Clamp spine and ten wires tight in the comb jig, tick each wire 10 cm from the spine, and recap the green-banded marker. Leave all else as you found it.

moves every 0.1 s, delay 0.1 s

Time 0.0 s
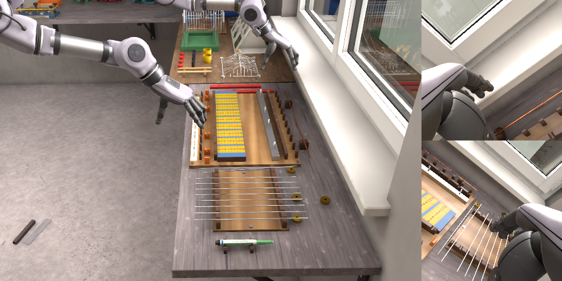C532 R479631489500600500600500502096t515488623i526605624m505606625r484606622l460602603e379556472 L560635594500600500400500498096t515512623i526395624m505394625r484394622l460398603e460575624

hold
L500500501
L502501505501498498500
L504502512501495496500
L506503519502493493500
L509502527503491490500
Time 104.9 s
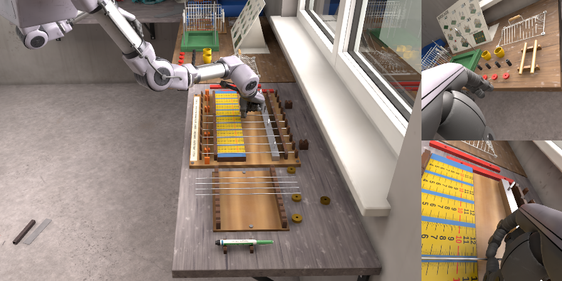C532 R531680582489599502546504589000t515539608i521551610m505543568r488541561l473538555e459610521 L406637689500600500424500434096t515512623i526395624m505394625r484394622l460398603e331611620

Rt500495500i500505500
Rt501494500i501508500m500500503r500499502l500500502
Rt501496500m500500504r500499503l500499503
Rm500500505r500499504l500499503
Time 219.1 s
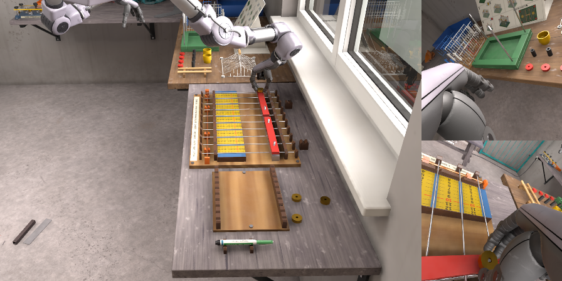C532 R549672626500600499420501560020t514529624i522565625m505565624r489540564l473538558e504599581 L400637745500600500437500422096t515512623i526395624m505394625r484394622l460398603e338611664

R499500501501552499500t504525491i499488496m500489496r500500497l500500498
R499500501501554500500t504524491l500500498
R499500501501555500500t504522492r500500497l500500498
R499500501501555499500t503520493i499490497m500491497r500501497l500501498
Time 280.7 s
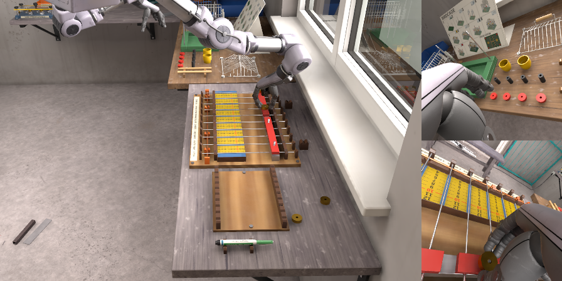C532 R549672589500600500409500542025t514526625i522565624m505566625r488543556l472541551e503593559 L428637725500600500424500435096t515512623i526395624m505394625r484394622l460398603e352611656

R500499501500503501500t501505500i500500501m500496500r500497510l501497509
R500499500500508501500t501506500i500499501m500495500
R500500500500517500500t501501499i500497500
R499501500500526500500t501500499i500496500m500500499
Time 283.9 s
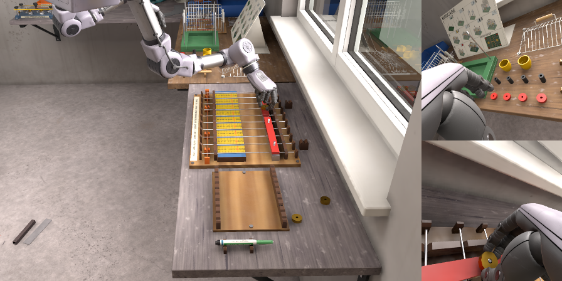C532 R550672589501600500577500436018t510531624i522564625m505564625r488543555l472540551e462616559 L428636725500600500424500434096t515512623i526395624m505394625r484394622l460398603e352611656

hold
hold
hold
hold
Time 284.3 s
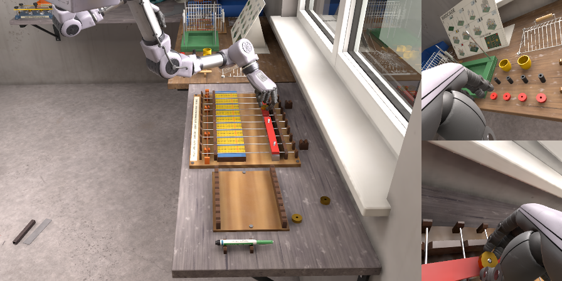C532 R550672589501600500579500439018t513531624i522564625m505564625r488543555l472540551e461616559 L428636725500600500424500435096t515512623i526395624m505394625r484394622l460398603e352611656

R500500499500504500500
R500500499500508500500
R500500499500510500500
R500500499500510500500t511533486i499486495
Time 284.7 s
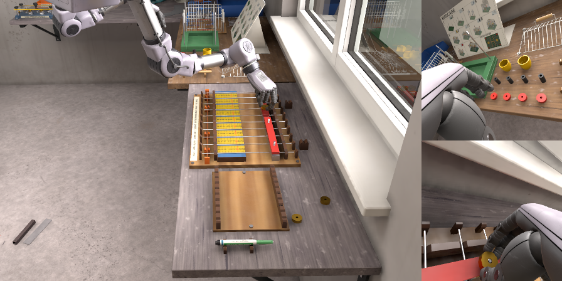C532 R550672589501600500575500434018t512531624i522564625m505564625r488543555l472540551e462616560 L428636725500600500424500434096t515512623i526395624m505394625r484394622l460398603e352611656

R500500499500510501500
R499500499500510501500
R499500499500510500500
R499500499500510500500
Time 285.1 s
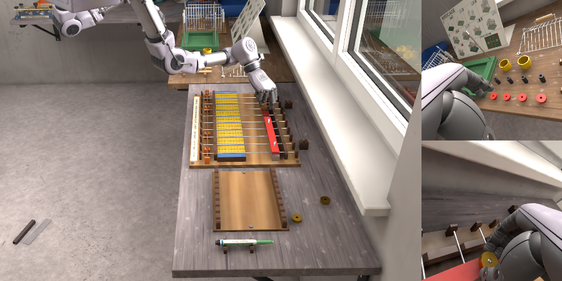C532 R550672589500600500565500424018t513530624i522564625m505564625r488543555l472540551e465614563 L428636725500600500424500434096t515512623i526395624m505394625r484394622l460398603e352611656

R499500499499508500500
R499500499499505500500
R500500500500504500500
R501500500501504500500
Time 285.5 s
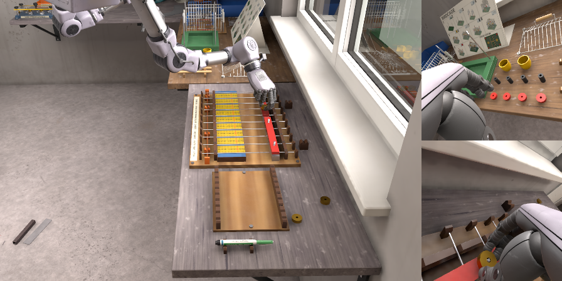C532 R549672589501600499558499418018t514530624i522564625m505562625r488543555l472540551e467613565 L428637725500600500424500435096t515512623i526395624m505394625r484394622l460398603e352611656

R501500500500504500500
R501500500500504500500
R501500500500506500500
R501499500500508500500
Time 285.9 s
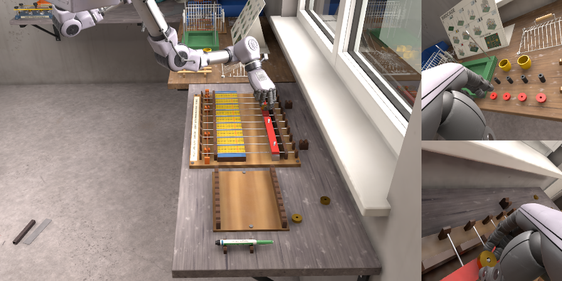C532 R549672589500600500553500415018t514530624i522564625m505562625r488543555l472540551e468612565 L428637725500600500424500435096t515512623i526395624m505394625r484394622l460398603e352611656

R501499500500506500500
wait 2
Rt506517495i499492498m500492497
Rt499500500i500499500m500499500
Rt500499500i500501500m500501500
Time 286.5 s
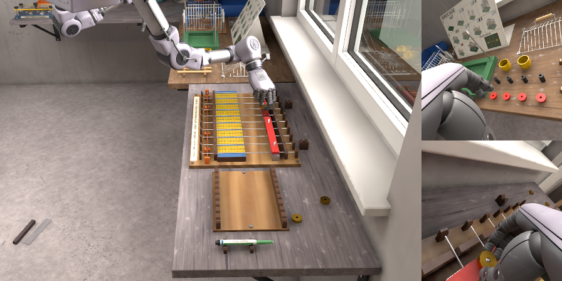C532 R549672589500600500548500412018t513530624i522564625m505562625r488543555l472540551e469612567 L428637725500600500424500435096t515512623i526395624m505394625r484394622l460398603e352611656

hold
Rt502500500i500501500m500501500
Ri500502500m500501500
Rt502496500i500505500m500505500r500500501
Rt502492499i501509500m500509499r500498505l500499504
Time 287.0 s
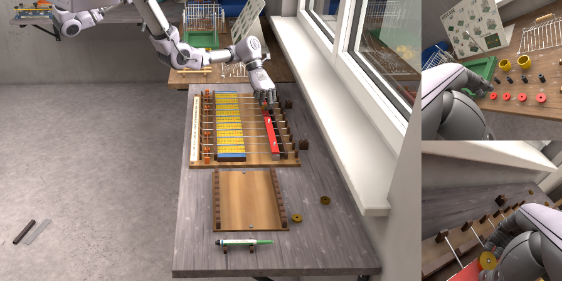C532 R550671589501600500548500412023t512527625i522566625m505564626r488543555l472540551e470611567 L428637725500600500424500435096t515512623i526395624m505394625r484394622l460398603e352611656

Rt502492499i501507500r500499505
Rt501496500m500504500r500499505l500499505
Rt501500500i500499500r500499505l500499504
Rr500499505l500499504
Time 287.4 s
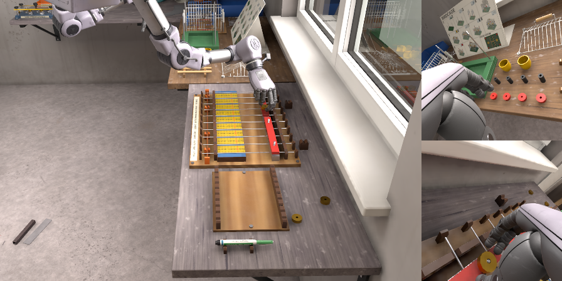C532 R550671589501600500548500412039t515520624i523574625m505573625r488542560l473539555e470611567 L428637725500600500424500435096t515512623i526395624m505394625r484394622l460398603e352611656

R500498500r500499504l500499503
R500493500
R500490500
R500489500
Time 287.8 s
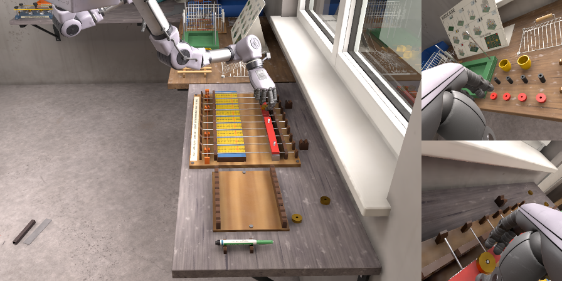C532 R550670589501600500548500412036t515521624i523572625m505572625r489540566l473538559e469611567 L428637725500600500424500434096t515512623i526395624m505394625r484394622l460398603e352611656

R500492500
hold
hold
hold
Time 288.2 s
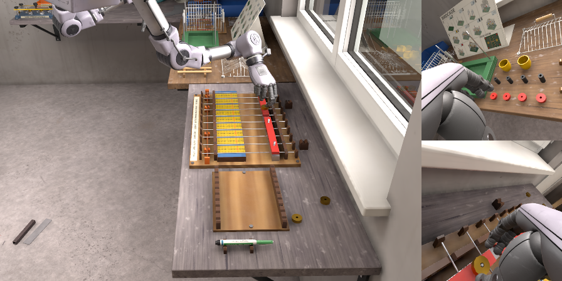C532 R550667589500600500548500412036t515521624i523572625m505572625r489540566l473538559e469612566 L428637725500600500424500435096t515512623i526395624m505394625r484394622l460398603e352611656

B501499495
B505496481
B509493463
B512491451
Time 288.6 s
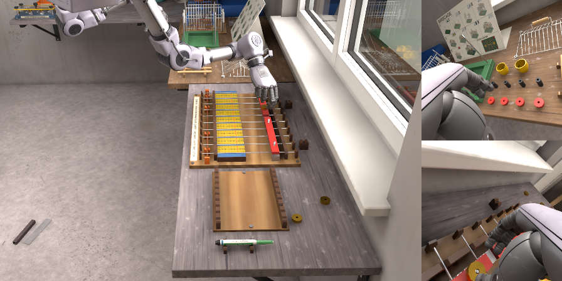C532 R551667584500600500544500410036t515521624i523572625m505572625r489540566l473538559e470612565 L435637724500600500422500437096t515512623i526395624m505394625r484394622l460398603e355611658

B512490451
B509492460
B505496477
hold
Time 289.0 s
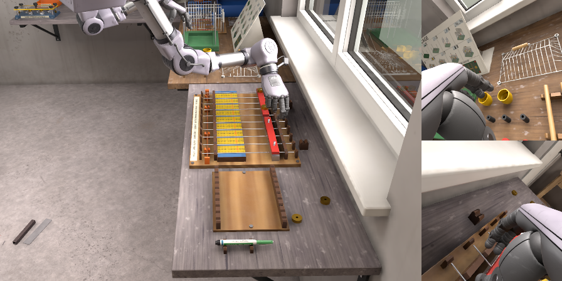C532 R558666563501600500532500405036t515521624i523572625m505572625r489540566l473538559e474612555 L461636718500600500414500448096t515512623i526395624m505394625r484394622l460398603e374611663

R497501502
hold
hold
hold
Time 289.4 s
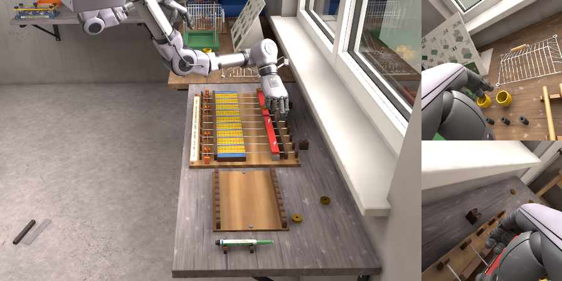C532 R557667563500600500532500405036t515521624i523572625m505572625r489540566l473538559e474612555 L461637718500600500414500448096t515512623i526395624m505394625r484394622l460398603e375611663

hold
R500500499t500499500i500501500m500501500
R499497490500497500500t500495500i500505500m500505500
R498495479500493500500t500492500i501508500m500508500
R497493464500488500500t500490500i501510500m500510500
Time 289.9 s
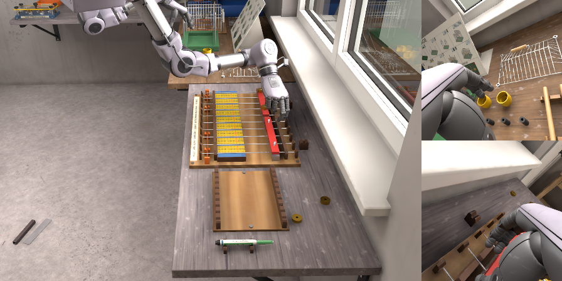C532 R557666560500600500535500406042t515519624i523575625m505575625r489540566l473538559e474612553 L461636718500600500414500448096t515512623i526395624m505394625r484394622l460398603e375611663

R497491452500484499500t500491500i501509500m500509500
R498490444500481499500
R498491441500480500500
R499492441500479500500
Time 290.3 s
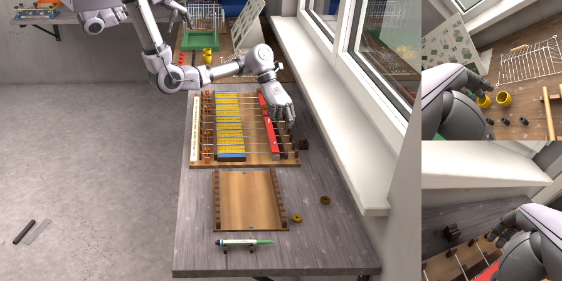C532 R557662539501600500557500418061t515509624i524585625m505585625r489540566l473538559e466618534 L461636718500600500414500448096t515512623i526395624m505394625r484394622l460398603e375611663

R499494442500479500500
R499496441499479500500
R500497441499479500500
R501499441500479500500
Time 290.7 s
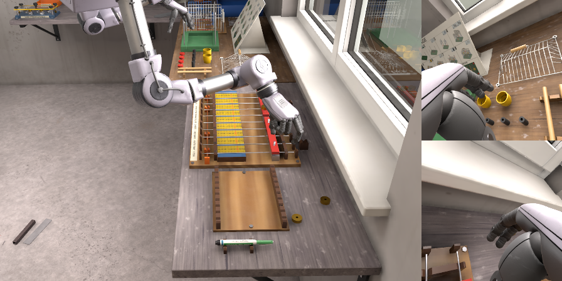C532 R556660514501600500580499440062t515508624i524585625m505586625r489540566l473538559e461614500 L461637718500600500414500448096t515512623i526395624m505394625r484394622l460398603e375611663

R502500440500478500500
R503501441500478500500
R503503440500478500500
R504505440501478500500
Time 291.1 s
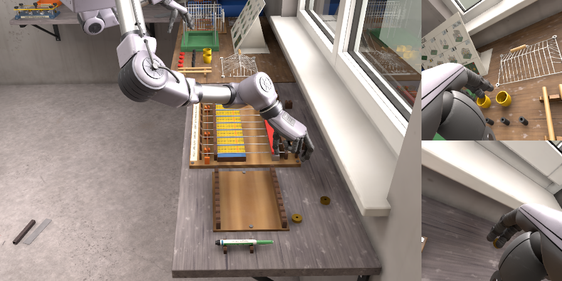C532 R557660488501600499595499469062t515508624i524585625m505586625r489540566l473538559e462590465 L461637718500600500414500448096t515512623i526395624m505394625r484394622l460398603e375611663

R505507443501478501500
R507514453500482501500
R509521466500487499500
R508525482500493499500
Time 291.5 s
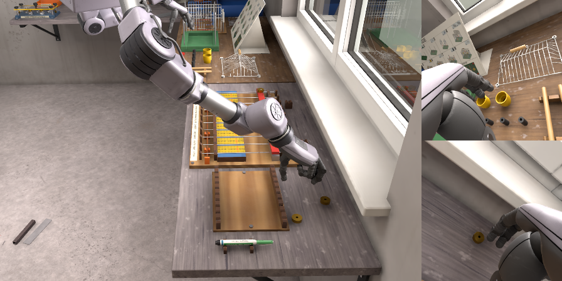C532 R560665466499600500600501498062t515508624i524585625m505586625r489540566l473538559e468571455 L462637717500600500414500448096t515512623i526395624m505394625r484394622l460398603e375611663

R507522494
R505514500
hold
R500501500500500500500
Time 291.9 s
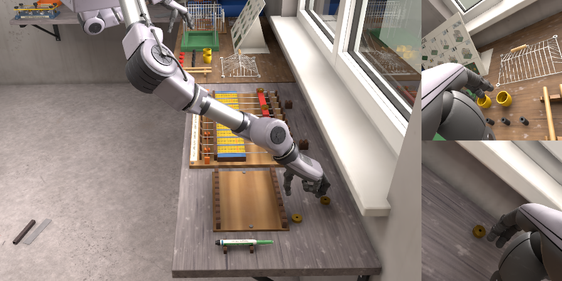C532 R562673463500600500600500502062t515508624i524585625m505586625r489540566l473538559e468582461 L461636718500600500414500448096t515512623i526395624m505394625r484394622l460398603e375611663

hold
hold
R508505504
R516510507
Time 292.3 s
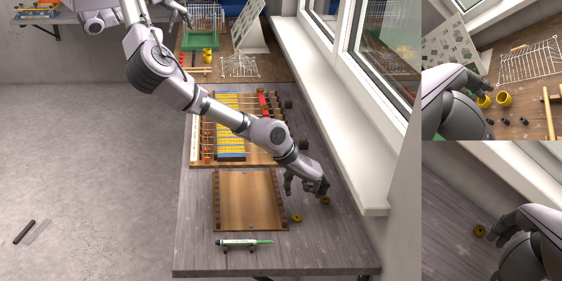C532 R562673463500600500600500502062t515508624i524585625m505586625r489540566l473538559e468582461 L461637718500600500414500448096t515512623i526395624m505394625r484394622l460398603e375611663

R522514511
R523515512
R520511510
R515507506
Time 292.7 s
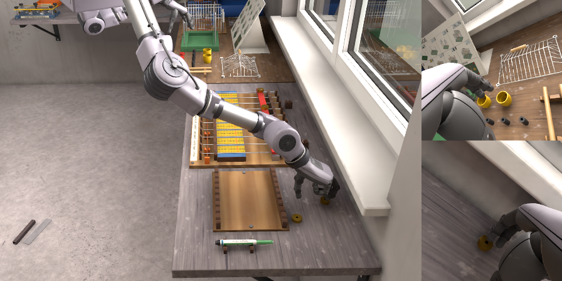C532 R572679468500600501600500502062t515508624i524585625m505586625r489540566l473538559e474592472 L461636718500600500414500448096t515512623i526395624m505394625r484394622l460398603e375611663

R511506502
R509507501
R506508500
R504509500
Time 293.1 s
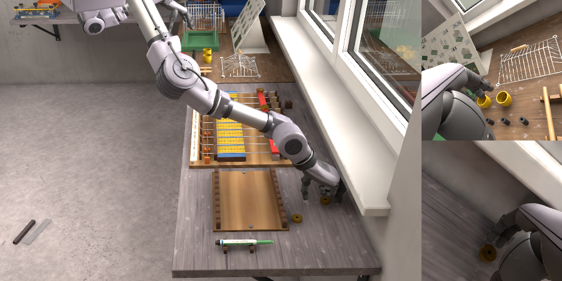C532 R576682469500600500600500502062t515508624i524585625m505586625r489540566l473538559e480596480 L461637718500600500414500448096t515512623i526395624m505394625r484394622l460398603e375611663

R502506500
R501502500
hold
hold
Rt500504500i500497500m500498500
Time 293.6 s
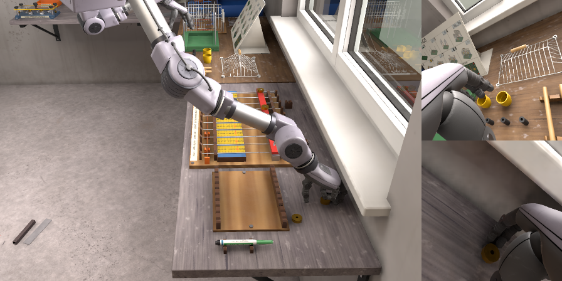C532 R577684469500600500600500502062t515508624i524585625m505586625r489540566l473538559e483597483 L461637718500600500414500448096t515512623i526395624m505394625r484394622l460398603e375611663

Rt500507500i499494500m500495500
hold
Rt500505500i499495500m500495500
Rt500504500i500495500m500495500
Ri500495500m500495500
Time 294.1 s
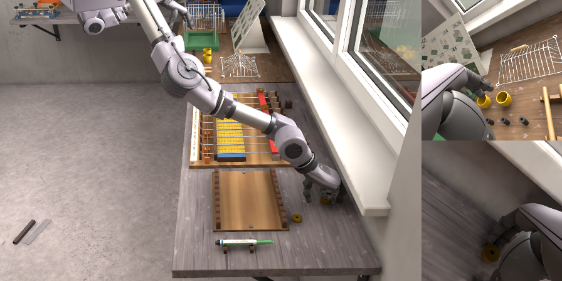C532 R577684469500600500600500502050t515515624i523580625m505581625r489540566l473538559e483597483 L461637718500600500414500448096t515512623i526395624m505394625r484394622l460398603e375611663

Rt500503500i500495500m500495500
Rt500503500i500496500m500495500
Rt500503500i500496500m500495500
Rt500504500i500496500m500495500
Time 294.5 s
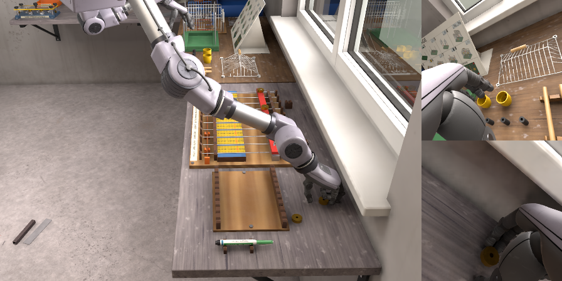C532 R577684469500600500600500502041t515518624i523574625m505574625r489540566l473538559e483597483 L461637718500600500414500448096t515512623i526395624m505394625r484394622l460398603e375611663

Ri500496500m500495500
Rt500504500i500496500m500495500
Rt500504500i500496500m500495500
Rt500504500i500496500m500495500
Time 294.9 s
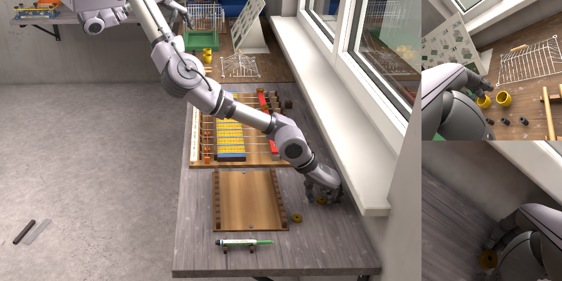C532 R577684469500600500600500502032t515522624i522569625m505568625r489540566l473538559e483597483 L461637718500600500414500448096t515512623i526395624m505394625r484394622l460398603e375611663

Rt500504500i500496500m500495500
Rt500504500i500496500m500495500
Rt500504500i500496500m500494500
Rt500501500i500499500m500499499
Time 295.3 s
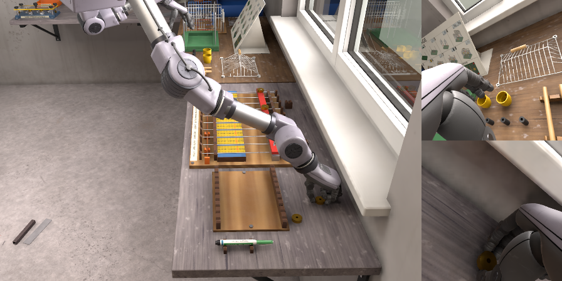C532 R577684469500600500600500502023t515526624i522565625m505563626r489540566l473538559e483597483 L461637718500600500414500448096t515512623i526395624m505394625r484394622l460398603e375611663

Rt500507498i500498499m500497498r500500499
Rt501514496i500495498m500495497r500500497l500500497
Rt501517495i499493498m500493497
Rt501515496m500492497r500500497
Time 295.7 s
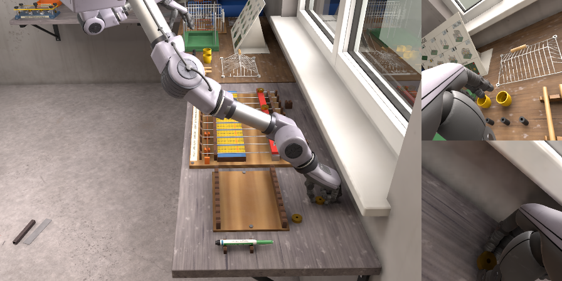C532 R577684469500600500600500502021t515527624i522564625m505562625r489540565l473538559e483597483 L461637718500600500414500448096t515512623i526395624m505394625r484394622l460398603e375611663

Ri499492498m500491497r500500497l500500498
Rl500500498
Rr500500497l500500498
hold
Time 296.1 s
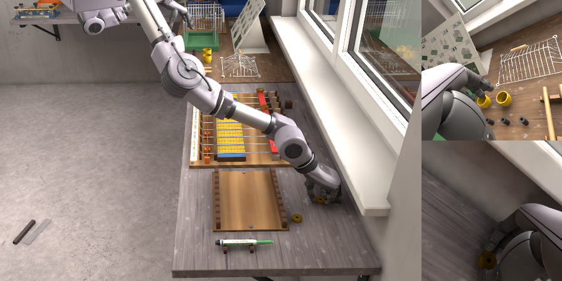C532 R577684469500600500600500502020t515528624i522564625m505562626r489540561l473538555e483597483 L461637718500600500414500448096t515512623i526395624m505394625r484394622l460398603e375611663

Rt501515496r500501497l500501498
R499499499
R495494499
R489488497r500501498l500501498
